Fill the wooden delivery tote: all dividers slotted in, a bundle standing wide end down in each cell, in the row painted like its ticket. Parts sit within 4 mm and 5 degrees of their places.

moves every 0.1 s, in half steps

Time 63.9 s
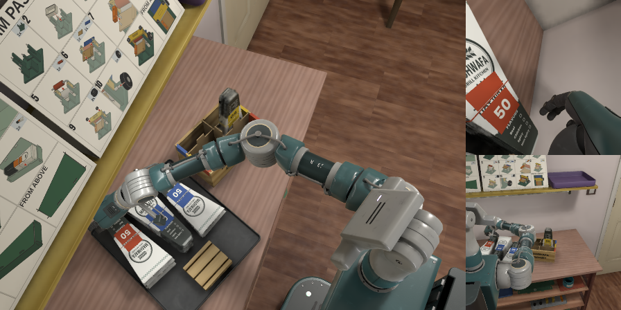C563 R398802359467587536428501431073t515503625i524591626m506591626r490541566l479539559e507743381

R499510492500500502500
R495522488
R495524490
R496514494
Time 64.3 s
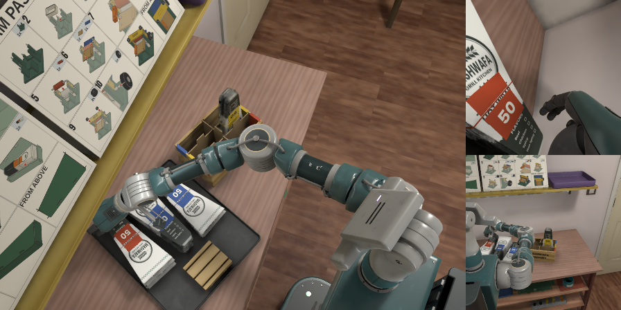C563 R396806357466587536428500431073t515503625i524591626m506591626r490541566l479539559e506745380

R500510496
R502510496
R502512498
R502510496
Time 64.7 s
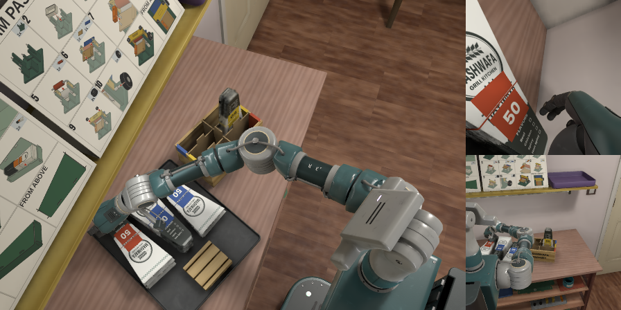C563 R396809357466587536428500431073t515503625i524591626m506591626r490541566l479539559e506747379

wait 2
R502500498
hold
Rt500501500i500499500m500497500
R502500496t500503500i500497500m500495500
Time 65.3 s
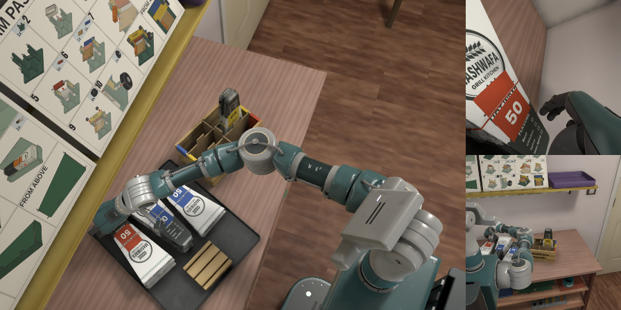C563 R396809357466587536428500431072t515503625i524590626m506590626r490541566l479539559e506748378

R502504496500498500500
R502508498500496500500t500503500i500497500m500495500
R502510498500496500500t500503500i500497500m500495500
R502512498500496500500t500503500i500497500m500495500
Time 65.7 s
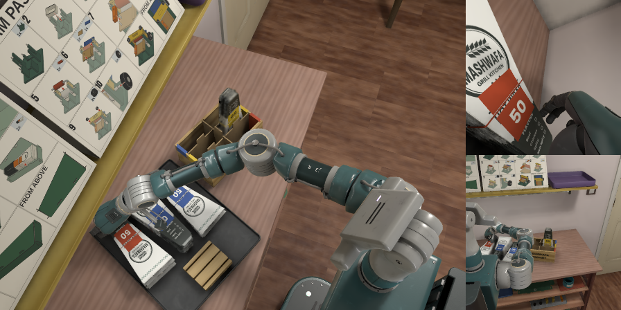C563 R396811357465587535430500429063t515507625i524586626m506583626r490541566l479539559e506749378

R502510496t500503500i500497500m500495500
R502508496502496500500t500504500i500496500m500495500
R502504496i500496500m500495500
R502504496500498500500t500504500i500496500m500495500
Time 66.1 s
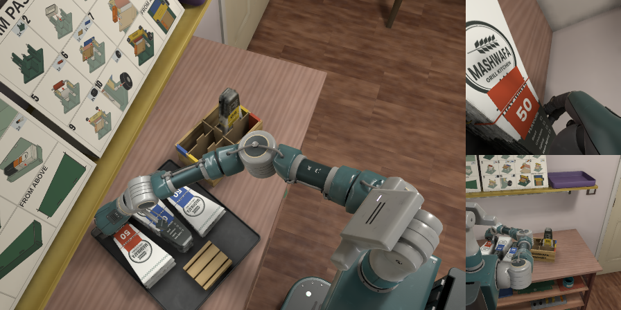C563 R396813357464587534431500427054t515510625i524582626m506577626r490541566l479539559e506750378

R502500498t500504500i500496500m500494500
Rt500504500i500495500m500494500
Rt500499500i500495500m500499500
Ri500494500
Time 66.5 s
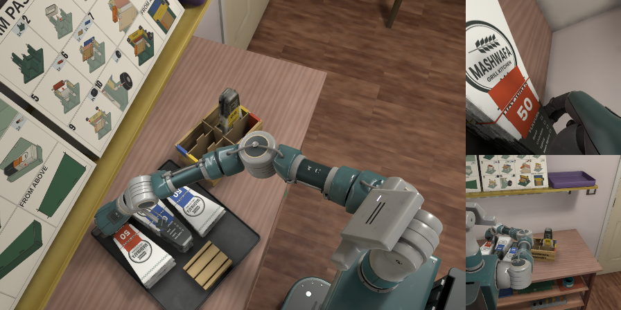C563 R396813357464587534431500427049t515512625i524577626m506574626r490541566l479539559e506751378

Ri500494499
Rt500503499i500499499m500498499
Rt500509499i500498499m500496498r500500498l500500499
Rt500512499i499497499m500495498r500500497l500500497
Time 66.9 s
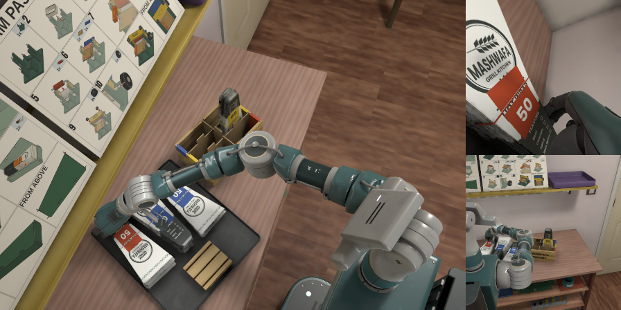C563 R396813357464587534431500427047t515512624i524575625m506573625r490541565l479539559e506751378

Rt500510500i499496500
R504498496i499495500m500495500r500500497l501500497
Rm500495499r500500497l501501498
Rl501501498
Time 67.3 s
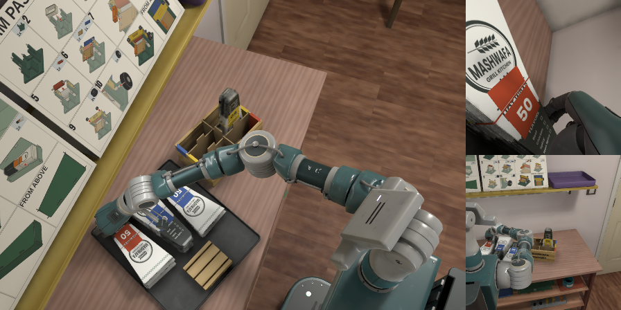C563 R396813357464587534431500427047t515512625i523575626m506572625r490540561l479540555e506751378

Rr500500497l500500498
hold
Rr500501497l500500498
R502490496
R502472496
R504444496r499501498l500501499e499466512
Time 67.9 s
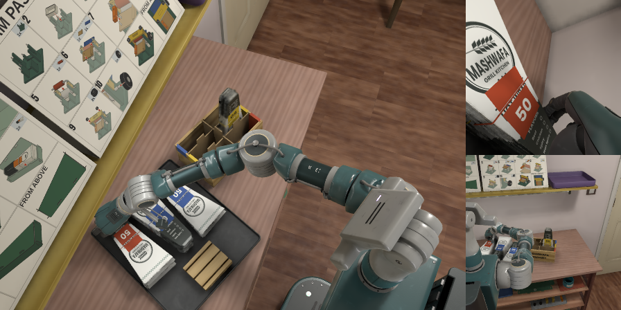C563 R396811357464587534431500427046t515512625i523575626m506572625r490541558l479540553e506749378

R509416493
R517398485502500502500
R528390474t501510499i500496499r500501499l500501499
R537392465e514432527
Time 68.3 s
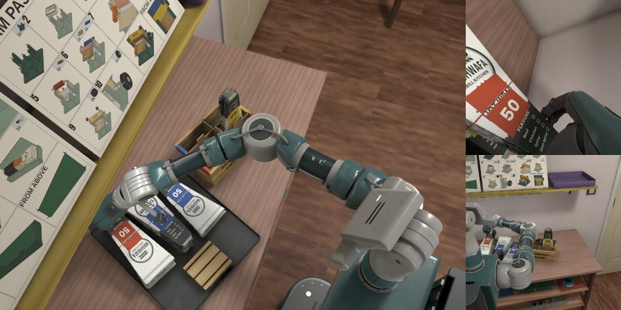C563 R398795356463586535431500427046t515512625i523574626m506572625r490542557l478541552e508738384

R547398453
R558410444
R567418435
R571434431
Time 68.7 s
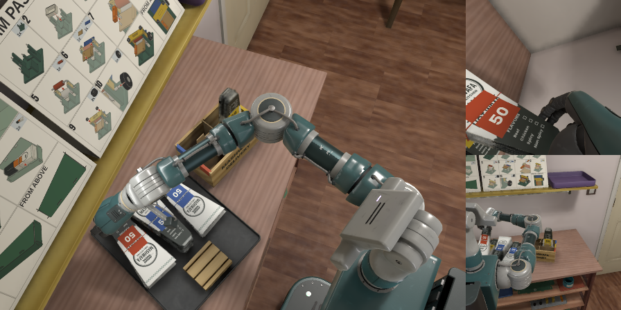C563 R410773345463586535431500427046t515512625i524575625m506572625r490543556l478542551e513725390

R573448427e512458507
R567466437502500500500e510466505
R552478450e504478500
R532490468e502492500
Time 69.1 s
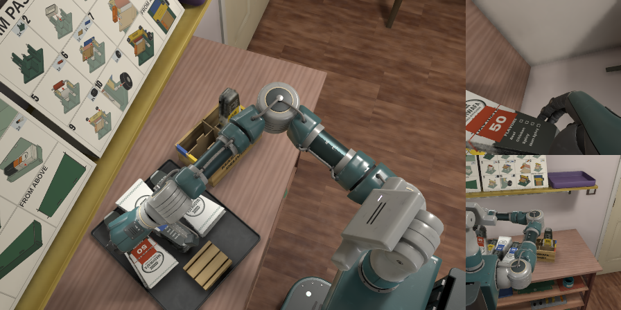C563 R423765332462585536431500427046t516512625i524575625m506572625r490543556l478542551e515718391

R515496483e500494498
R504500494e500502500
Re498500498
Rt499509499
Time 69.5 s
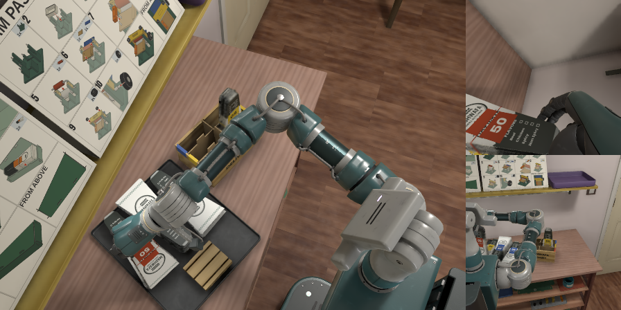C563 R425764331463586536431500427046t515512625i524575625m506572625r490543556l478542551e515717391

hold
R502494496t499512499i500494499m500494499
R502482496t500513498
R506464500t500515498i500493499m500493499
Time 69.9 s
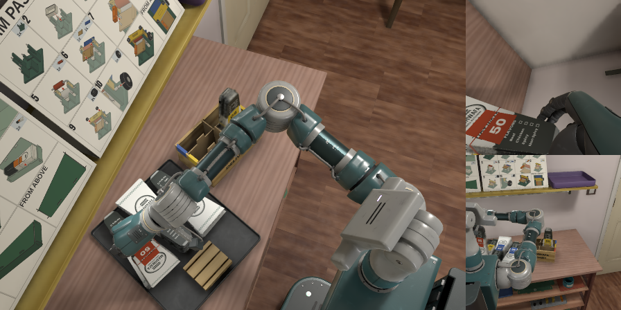C563 R425764330463586535431500427046t515513624i524574625m506572625r490543556l478542551e515716391

R514450507502500502500m500492498
R525440520502498504500
R536434535502498506500
R547436549504500506500
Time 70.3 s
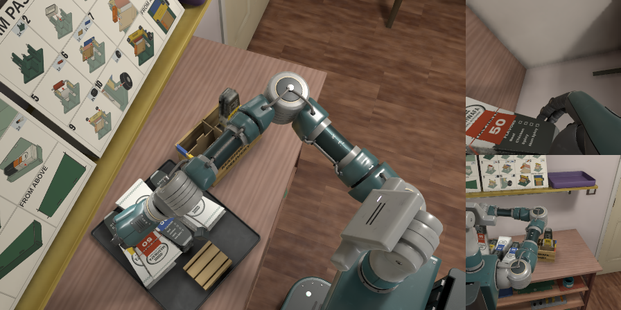C563 R429752335460584536432499427045t515513624i524574625m506572625r490543556l478542551e521712395

R556446562504500506500e571480551
R563458573503498508500e584490558
R568468581503498508500e596500561
R570472585505498508500
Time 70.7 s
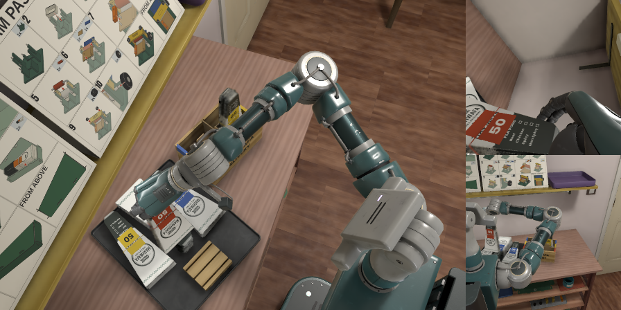C563 R442742350455581538433497426045t515513624i524574625m506572625r490543556l478542551e537709406

R570476585506498506500
R570478585504500506500
R568480585504500506500
R568482587504498506500t502514498i499493499e612522528
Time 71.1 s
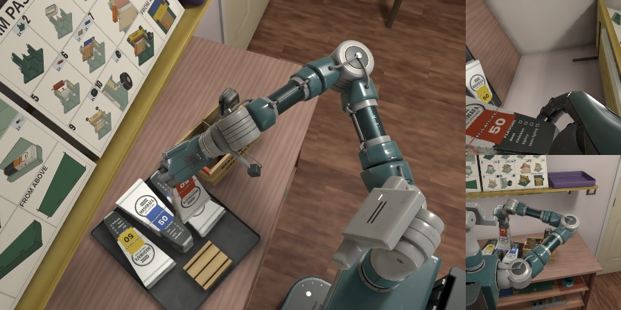C563 R456738368450577540433495426045t515513624i524574625m506572625r490543556l478542551e559713415

R568486589503498508500
R566490591503500508500
R564496591505500508500
R564498593506498506500
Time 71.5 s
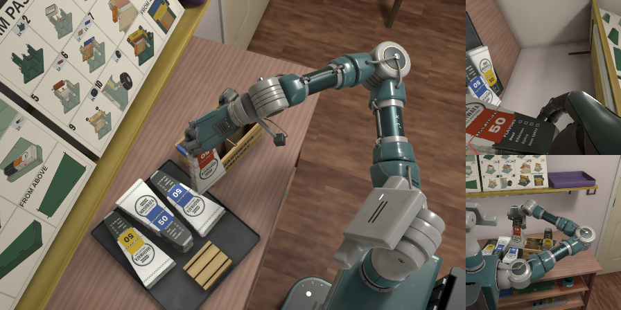C563 R469736387445573541435493425045t516513624i524574625m506572625r490543556l478542551e582720418

R564502593504498506500
R566502593503498508500
R568506591504500506500
R568506587504500504500
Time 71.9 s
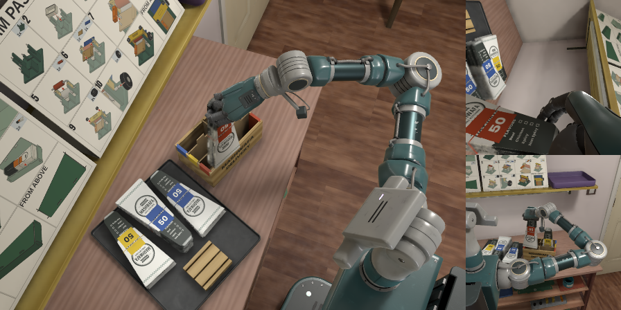C563 R483737406441569542436492424045t516513624i524574625m506571625r490543556l478542551e602727416

R566508583502500504500
R563506573
R554506562502500502500
R541504545
